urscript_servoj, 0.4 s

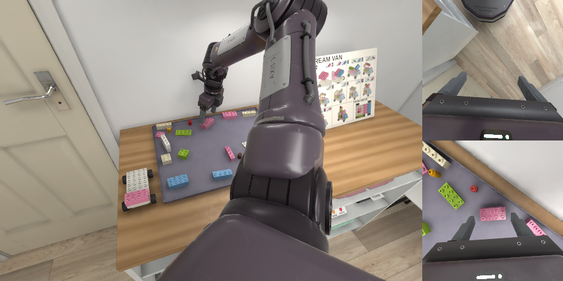R joints -22 124 -28 78 -29 38 -72, 410 -669 59, 18 -2 -98, -10 -100 0, 76. L joints 121 21 -115 93 -76 28 159, 504 89 140, 0 0 -100, 0 100 0, 110. Torso joints 628. Base. Head -63 43. Camera 93 -77 544, 33 -65 -69, -89 -45 0
servoj([-0.3766, 2.1592, -0.4847, 1.3603, -0.5092, 0.6574, -1.2506]) # right
rq_move(78) # right
servoj([2.1098, 0.3744, -2.0052, 1.6210, -1.3246, 0.4849, 2.7682]) # left
rq_move(0) # left
set_torso([0.628])
set_base([0.000, 0.000, 0.0000])
set_head([-1.0984, 0.7521])

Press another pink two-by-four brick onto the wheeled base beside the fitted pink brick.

servoj([-0.4045, 2.1528, -0.4674, 1.3481, -0.5056, 0.6587, -1.2498]) # right
set_base([0.000, 0.000, -0.0001])
